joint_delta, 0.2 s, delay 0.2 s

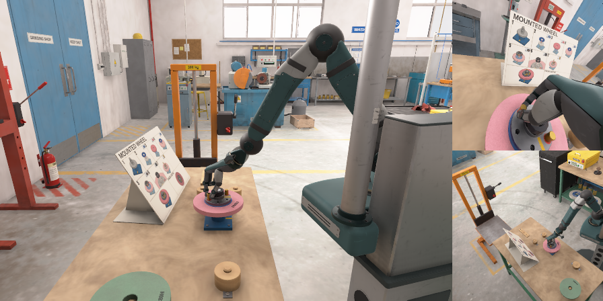R joints -56 25 127 -14 30, 324 440 120, -17 28 -94, 85 53 1, 2, tips 16 35 125, 17 58 126, 6 45 63. Torso joints 656. Base. Camera -561 610 572, 92 -24 -31, -25 -97 0

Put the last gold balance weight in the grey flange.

R500505500495500506t500495500i499505500m500500500
